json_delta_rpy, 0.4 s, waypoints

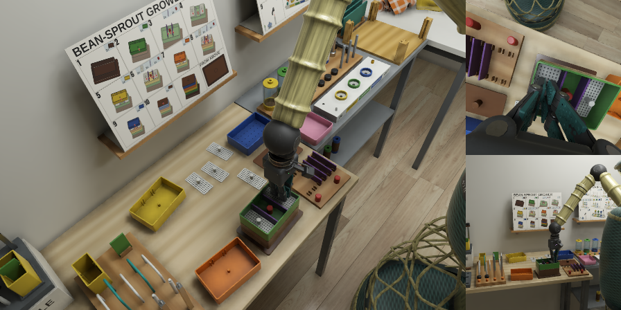R 607 -11 908, -1 0 -100, 43 90 0, 5. Base. Camera 518 550 1767, 23 -59 -77, -96 -26 -8

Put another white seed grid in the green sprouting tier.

{"arm": {"position": {"x": 0.2, "y": 0.3, "z": -12.2}, "rotation": {"roll": 0.2, "pitch": -0.5, "yaw": 0.0}, "grip": 0.18}, "base": {"forward": 0.1, "left": 0.0, "turn_left": 0.0}}
